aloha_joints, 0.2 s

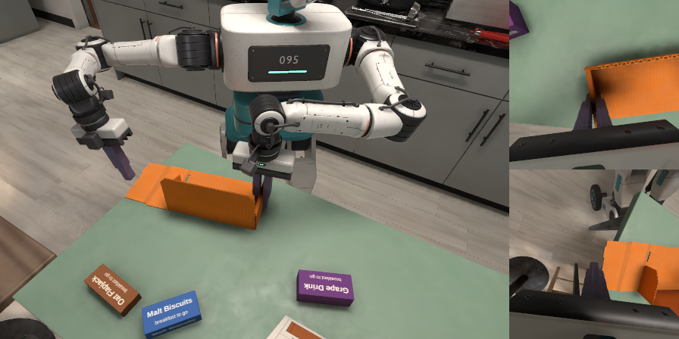R joints 114 112 -105 125 -83 95 -145, 271 -434 16, 8 19 -98, 33 92 21, 0. L joints 86 -3 -81 85 84 -99 67, 396 -87 21, 1 0 -100, -34 -94 -1, 9. Torso joints 230. Base. Camera 856 -164 608, -70 9 -71, 10 99 2
[1.493, -0.048, -1.407, 1.482, 1.471, -1.734, 1.165, 0.07, 1.997, 1.960, -1.827, 2.186, -1.448, 1.652, -2.526, 0.00, 0.230, 0.000, 0.000, 0.000]

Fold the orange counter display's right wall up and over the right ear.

[1.498, -0.051, -1.401, 1.473, 1.480, -1.742, 1.161, 0.00, 1.997, 1.960, -1.827, 2.186, -1.447, 1.653, -2.523, 0.00, 0.230, 0.000, 0.000, 0.000]
